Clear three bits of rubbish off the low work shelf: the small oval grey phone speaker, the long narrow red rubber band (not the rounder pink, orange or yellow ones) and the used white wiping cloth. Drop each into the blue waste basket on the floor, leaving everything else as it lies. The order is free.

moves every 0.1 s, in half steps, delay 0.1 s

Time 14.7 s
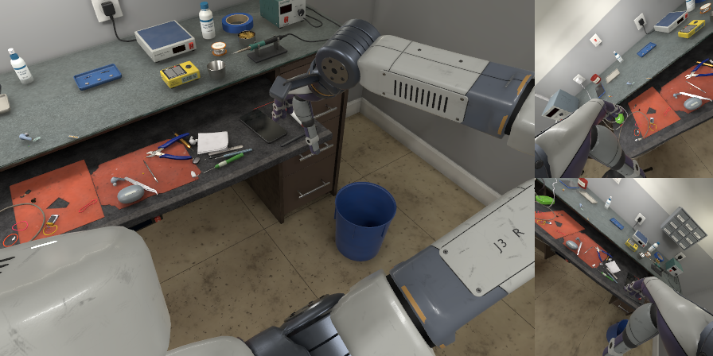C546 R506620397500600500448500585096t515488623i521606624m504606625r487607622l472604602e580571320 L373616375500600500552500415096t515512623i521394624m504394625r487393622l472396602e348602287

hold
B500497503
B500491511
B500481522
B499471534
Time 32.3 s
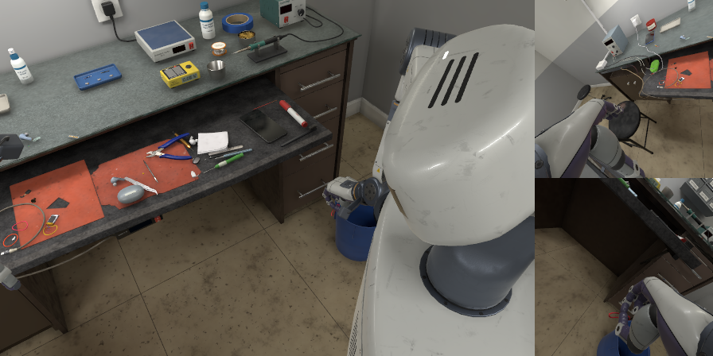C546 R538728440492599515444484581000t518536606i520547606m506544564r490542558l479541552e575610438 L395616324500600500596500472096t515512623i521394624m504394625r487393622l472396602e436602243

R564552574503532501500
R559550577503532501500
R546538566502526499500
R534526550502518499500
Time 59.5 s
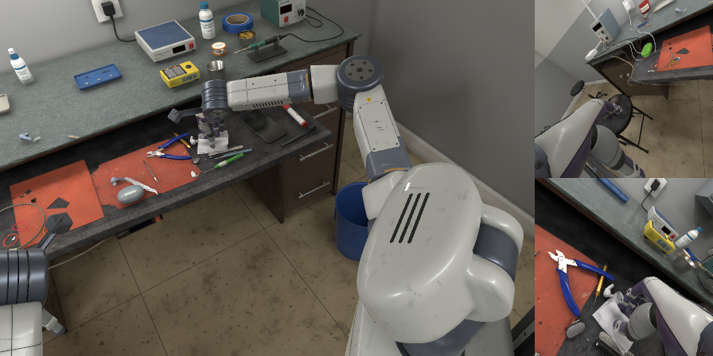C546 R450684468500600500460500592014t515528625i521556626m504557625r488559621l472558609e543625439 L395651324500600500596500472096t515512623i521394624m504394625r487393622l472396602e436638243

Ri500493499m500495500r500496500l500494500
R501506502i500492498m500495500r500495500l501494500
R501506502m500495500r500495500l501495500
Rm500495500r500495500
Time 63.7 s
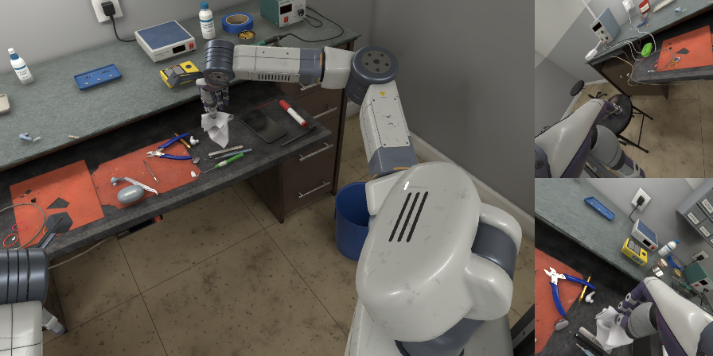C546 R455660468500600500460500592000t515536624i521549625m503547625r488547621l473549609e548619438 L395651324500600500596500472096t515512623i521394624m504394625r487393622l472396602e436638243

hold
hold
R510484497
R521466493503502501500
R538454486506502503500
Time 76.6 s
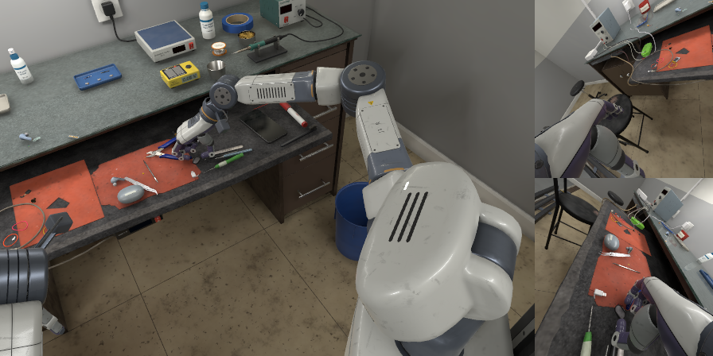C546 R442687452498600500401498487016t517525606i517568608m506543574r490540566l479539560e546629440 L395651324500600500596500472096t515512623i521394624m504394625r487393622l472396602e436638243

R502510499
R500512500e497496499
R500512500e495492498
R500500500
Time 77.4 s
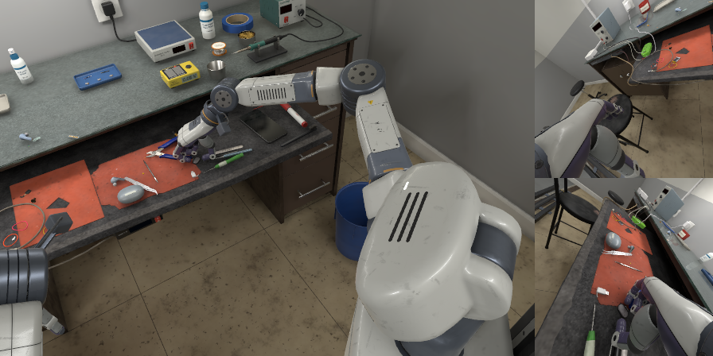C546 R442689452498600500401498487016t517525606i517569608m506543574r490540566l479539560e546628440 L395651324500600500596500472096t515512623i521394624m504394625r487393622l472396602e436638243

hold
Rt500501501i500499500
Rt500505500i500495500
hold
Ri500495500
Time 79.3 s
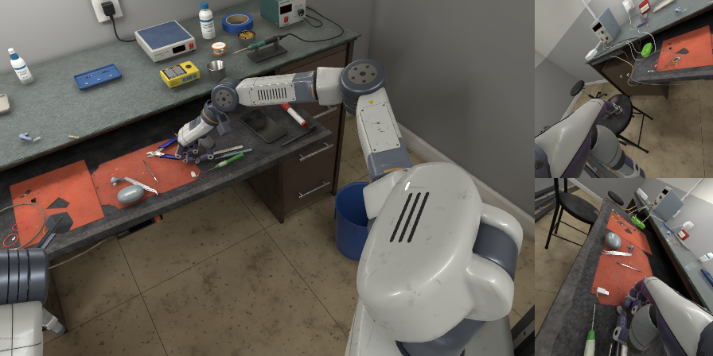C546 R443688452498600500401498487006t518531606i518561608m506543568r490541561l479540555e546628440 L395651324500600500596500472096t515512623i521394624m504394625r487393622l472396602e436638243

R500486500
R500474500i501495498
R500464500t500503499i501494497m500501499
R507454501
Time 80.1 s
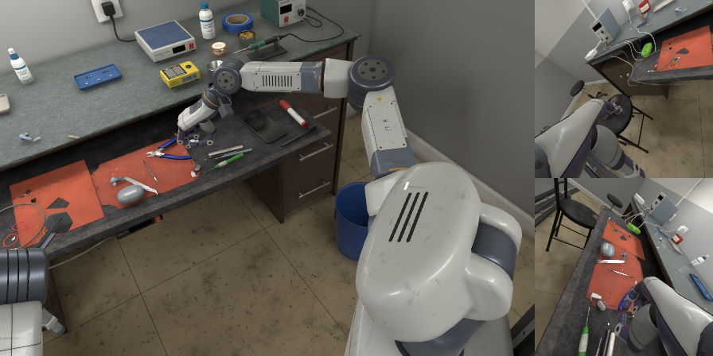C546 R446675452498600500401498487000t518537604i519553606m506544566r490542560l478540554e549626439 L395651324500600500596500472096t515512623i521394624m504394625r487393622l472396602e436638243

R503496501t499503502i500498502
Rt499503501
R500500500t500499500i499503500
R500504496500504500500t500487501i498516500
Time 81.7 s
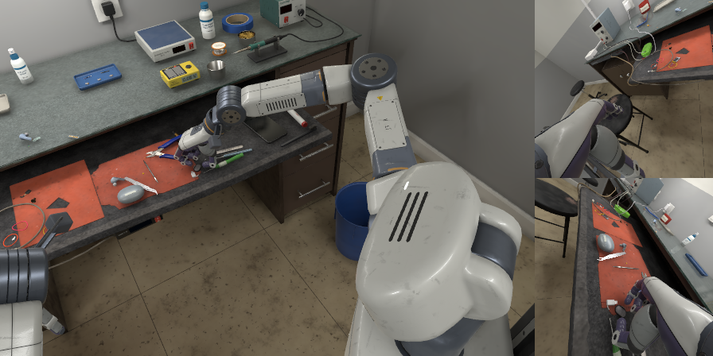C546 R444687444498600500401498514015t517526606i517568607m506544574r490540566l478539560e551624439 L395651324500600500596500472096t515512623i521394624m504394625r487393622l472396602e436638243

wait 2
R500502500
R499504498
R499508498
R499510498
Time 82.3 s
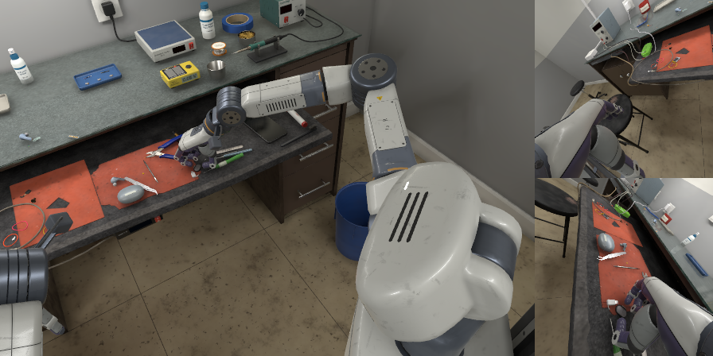C546 R444687444498600500401498514015t517526606i517568607m506544574r490540566l478539560e550624439 L395651324500600500596500472096t515512623i521394624m504394625r487393622l472396602e436638243

R500512500
R500510500
R500500500
R501498502
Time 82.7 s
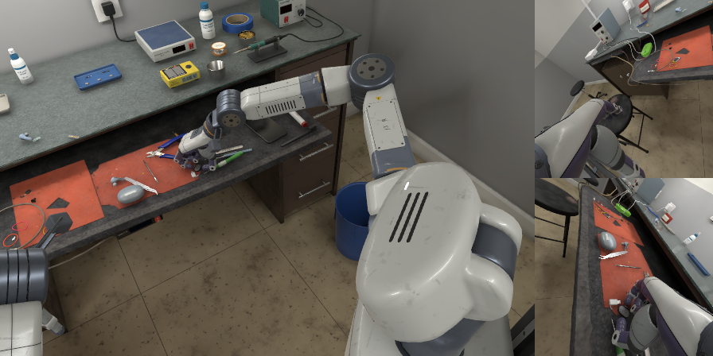C546 R444689444498600501401498514015t517526606i517568607m506544574r490540566l478539560e550624439 L395651324500600500596500472096t515512623i521394624m504394625r487393622l472396602e436638243

hold
hold
hold
hold
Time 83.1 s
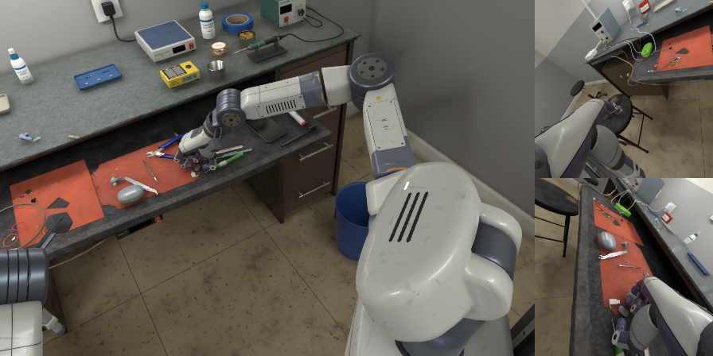C546 R444688444498600501401498514015t517526606i517568607m506544574r490540566l478539560e550624439 L395651324500600500596500472096t515512623i521394624m504394625r487393622l472396602e436638243

Rt500503500i500497500
Rt500505500i500495500
hold
Ri500495500
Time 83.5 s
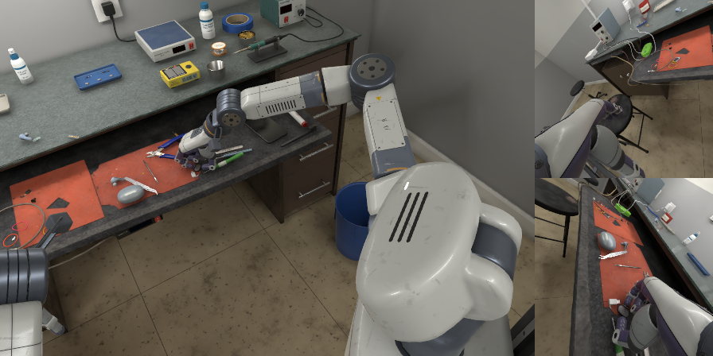C546 R444688444498600501401498514009t517530606i518564608m506544574r490540566l478539560e550624439 L395651324500600500596500472096t515512623i521394624m504394625r487393622l472396602e436638243

Rt500502500i500495500
hold
Rt500498500i500499500
Rt501501498i501497498m500500499r500500499l500500499
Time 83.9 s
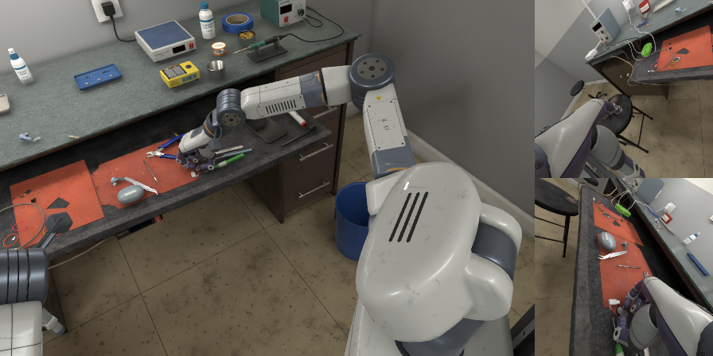C546 R444688444498600501401498514007t517531607i518561608m506544574r490540566l478539560e550624439 L395651324500600500596500472096t515512623i521394624m504394625r487393622l472396602e436638243

R500502500t501502498m500500497r500500497l500500497
R500502500t501504499i501496498
R500502500m500500497r500500497
Rm500500497r500501498l501501498
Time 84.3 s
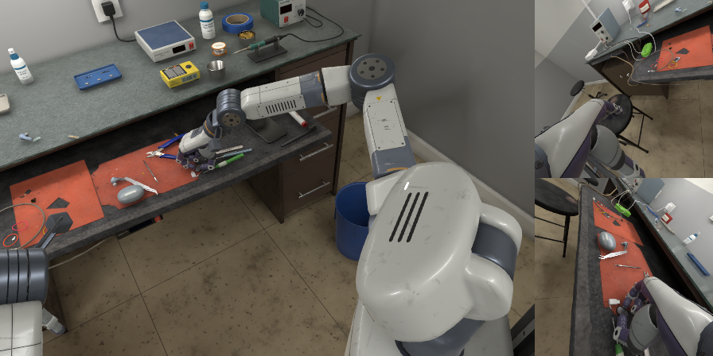C546 R444688444498600501401498514006t518531606i518561608m506544571r490540563l478539557e550624439 L395651324500600500596500472096t515512623i521394624m504394625r487393622l472396602e436638243

R500504500t500502499m500500497r500501498
hold
hold
hold
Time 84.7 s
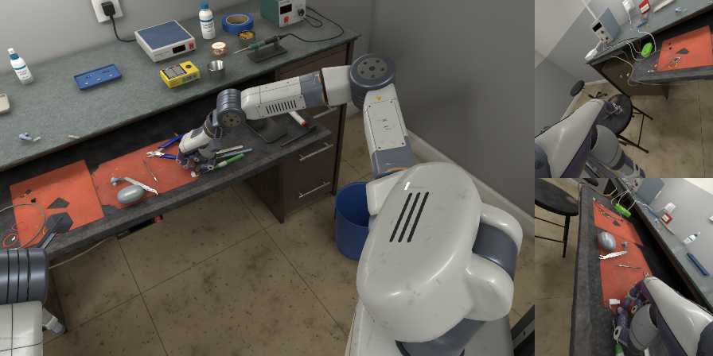C546 R444688444497600501401497514006t518532606i518561608m507544569r490541561l479540555e550624439 L395651324500600500596500472096t515512623i521394624m504394625r487393622l472396602e436638243

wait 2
R498498501
R498492501
R500486500
R500482500
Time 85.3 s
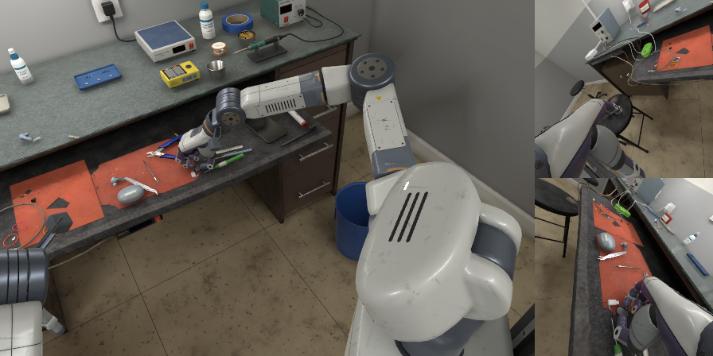C546 R444687444498600500401498514006t518532606i518560608m507544569r490541561l479540555e550624439 L395651324500600500596500472096t515512623i521394624m504394625r487393622l472396602e436638243

R500476500
R500470500
R507462501
R514458501
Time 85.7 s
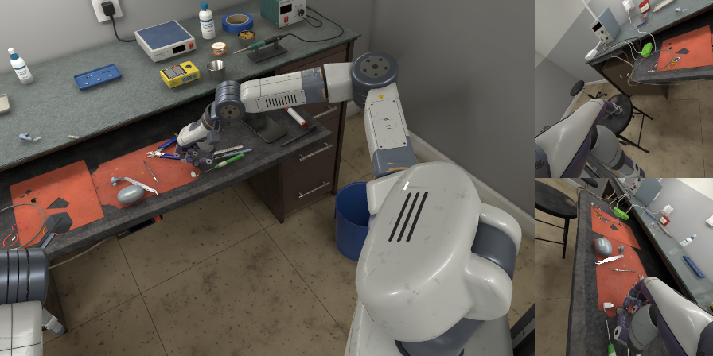C546 R445681444498600501401498514006t518532606i518560608m507544569r490541561l479540555e552623439 L395651324500600500596500472096t515512623i521394624m504394625r487393622l472396602e436638243

R523454504
R525456504
R518470504
hold
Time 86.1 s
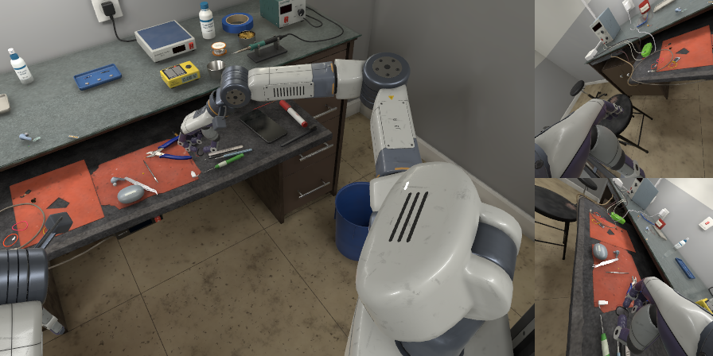C546 R449672445497600501401497514006t518532606i518560608m507544569r490541561l479540555e557624439 L395651324500600500596500472096t515512623i521394624m504394625r487393622l472396602e436638243

hold
hold
R520498498500506500500
R542498497500512500500
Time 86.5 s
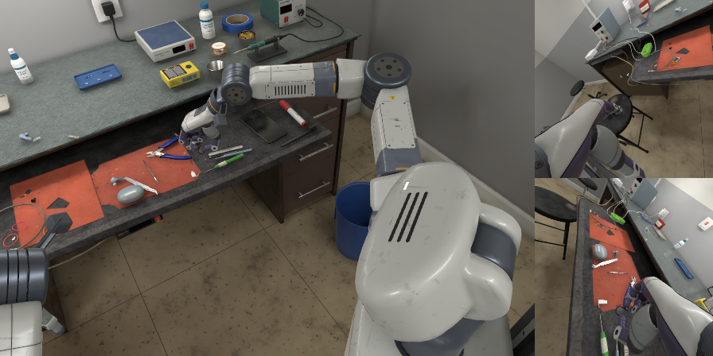C546 R449672445498600501401498515006t518532606i518560608m507544569r490541561l479540555e557624439 L395651324500600500596500472096t515512623i521394624m504394625r487393622l472396602e436638243

R564496496501518502500
R578496496501522502500
R593494494501526502500
R605494492500528500500e542668486
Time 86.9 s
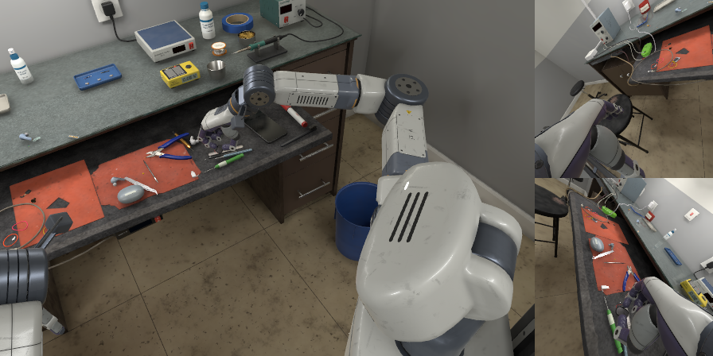C546 R463671444496600502404496528006t518532606i518560608m507544569r490541561l479540555e568638440 L395651324500600500596500472096t515512623i521394624m504394625r487393622l472396602e436638243

R611494494500530500500e533650473
R615494493502532499500e526622465
R617492492502532499500e524602461
R618494494502532499500t500503498i500496498m500500499l500500499e528578459
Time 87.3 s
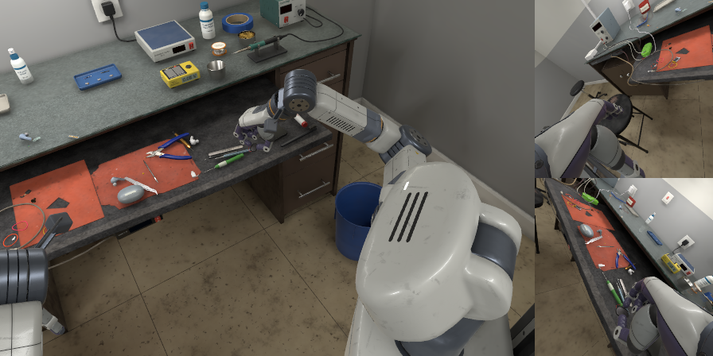C546 R489669442494600503414493551006t518532606i518560608m507544569r490541561l479540555e576676433 L395651324500600500596500472096t515512623i521394624m504394625r487393622l472396602e436638243

R616494495502532499500t500505498i500494498r499500498e545550461
R613494494502532499500i501493498m500500498l500500498e561526462
R613496494502532499500t500506497m500501498r500501498l500501498e573516458
R614502496502532499500t501507496i501492496m500501498r500501498e581512448
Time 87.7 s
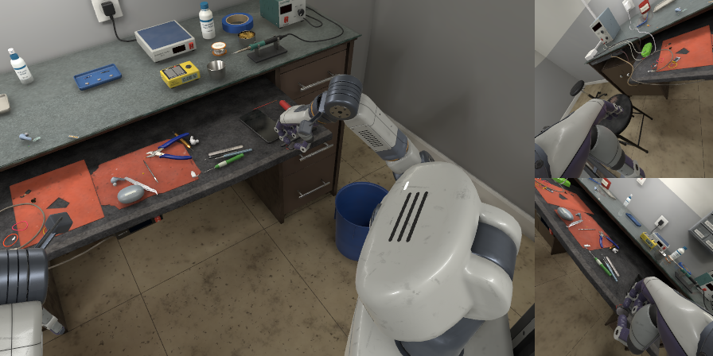C546 R510669441494600506427492567005t517532607i518560608m507544567r490541559l479540554e584683426 L395651324500600500596500472096t515512623i521394624m504394625r487393622l472396602e436638243

R611512502500534500500e588512435
R610522508500536500500t501508496m500500497r500501498l500501498e596508417
R603536516502534499500e597506403
R595548523502532499500e578520397
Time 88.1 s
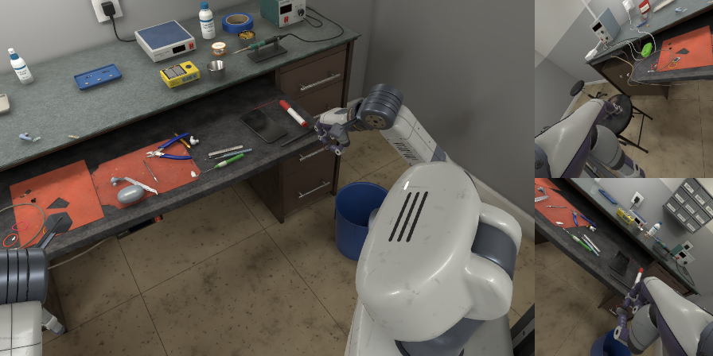C546 R535673442494600508448490585006t517532607i518560608m507545564r490543557l478542552e607687407 L395651324500600500596500472096t515512623i521394624m504394625r487393622l472396602e436638243

R584562531503528501500
R571574538503522501500
R560586542503518498500e502560409
R548592546503518498500
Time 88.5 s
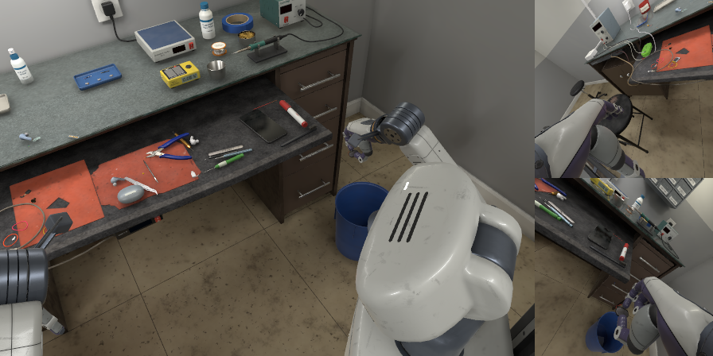C546 R550686448495599510462489592006t517532607i518560608m507545563r490543557l478542551e613694391 L395651324500600500596500472096t515512623i521394624m504394625r487393622l472396602e436638243

R536594549504516500500
R530598550503514501500
R525598550503514501500
R523598549504516500500
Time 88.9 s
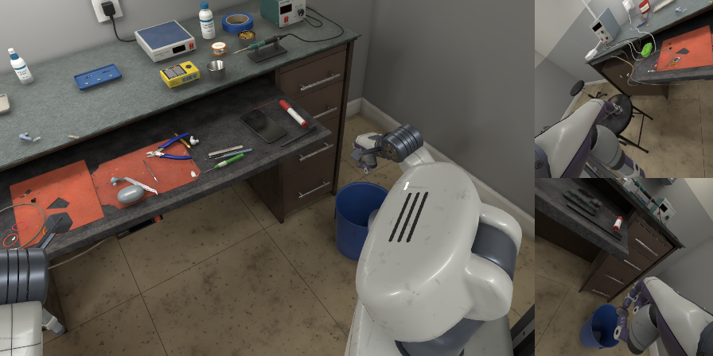C546 R558708460497599512474487596006t517532607i518560608m507545563r490543557l478542551e610705374 L395651324500600500596500472096t515512623i521394624m504394625r487393622l472396602e436638243

R524598551504516500500
R524596551503514501500e483518482
R524596551503514501500e485514490
R524598551504516500500e477520495
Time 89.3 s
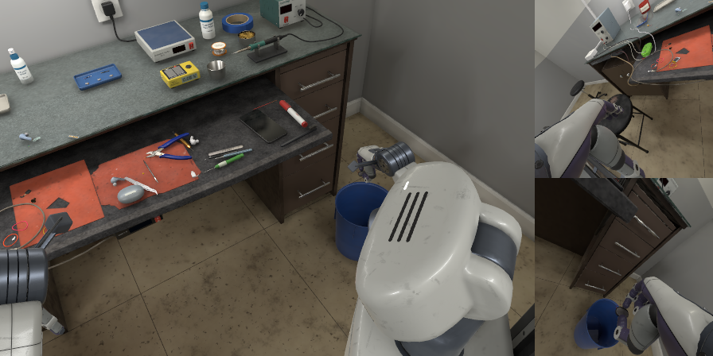C546 R564728470498599514484486598006t517532607i518560608m507545563r490543557l478542551e606710370 L395651324500600500596500472096t515512623i521394624m504394625r487393622l472396602e436638243

R524600551504516500500e466528501
R524600551504514500500
R522596552503514501500
R523596554503516501500
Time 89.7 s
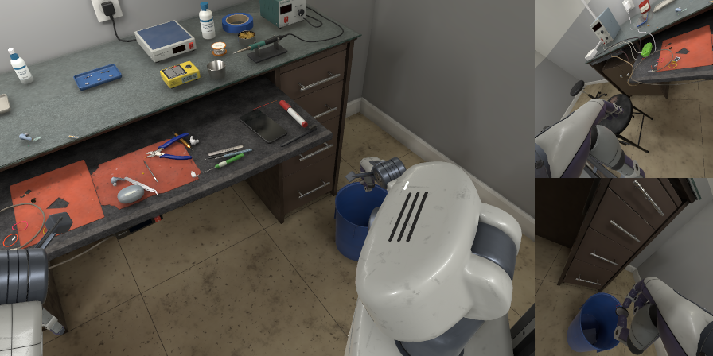C546 R569749480500599516495484599006t517532607i518560608m507545563r490543557l478542551e599715371 L395651324500600500596500472096t515512623i521394624m504394625r487393622l472396602e436638243

R523596554504516500500
R525596553504516500500
R525594553504514500500
R523596554504514500500
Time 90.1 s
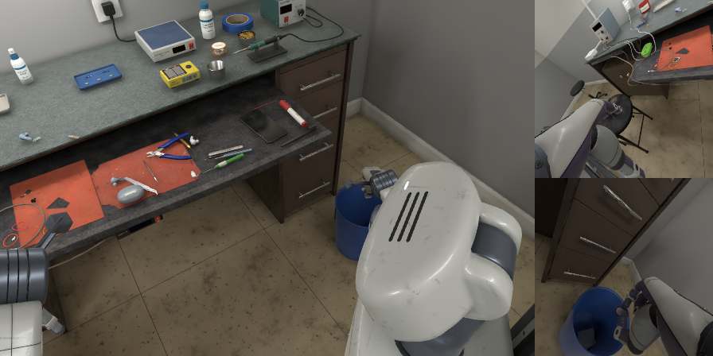C546 R574767490501598517505483598006t517532607i518560608m507545563r490543557l478542551e591719376 L395651324500600500596500472096t515512623i521394624m504394625r487393622l472396602e436638243

R522594552504516500500
R522590552504516500500
R522582547503514501500
R519570542503512501500
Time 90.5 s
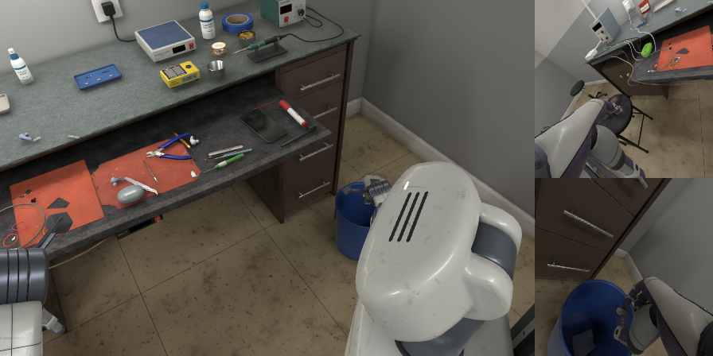C546 R580789501503598519516481597005t517532607i518560608m507545563r490543557l478542551e578720390 L395651324500600500596500472096t515512623i521394624m504394625r487393622l472396602e436638243

R514552533503510501500
R509536525
R503516514502504499500
hold
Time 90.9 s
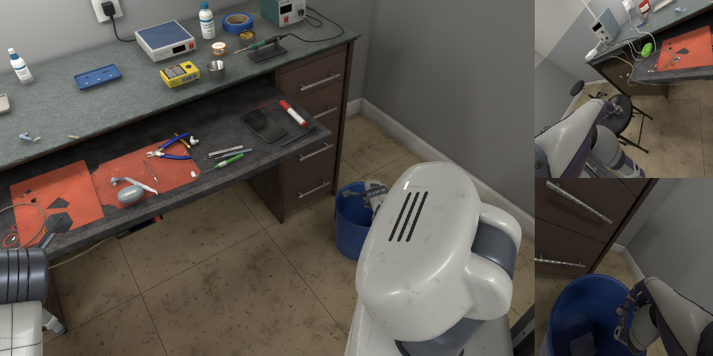C546 R582798505504598520520480596005t517532607i518560608m507545563r490543557l478542551e573716400 L395651324500600500596500472096t515512623i521394624m504394625r487393622l472396602e436638243

hold
R501498502
Rt500506497i501493497r500500499
Rt500502499i500498499
Rt500499500i500501500r500500501
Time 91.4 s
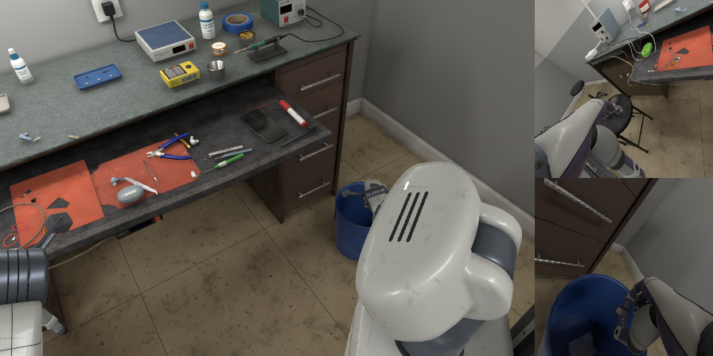C546 R582798506504598520521480596005t517532607i518560609m507545563r490543556l478542551e571716401 L395651324500600500596500472096t515512623i521394624m504394625r487393622l472396602e436638243

Rt500496500i500503500r500500501
Rt500494500i499506500
Rt499486500i498517499m500499505r500500503l501498502
Rt497484508i497521507m500500506r500500504l500499503
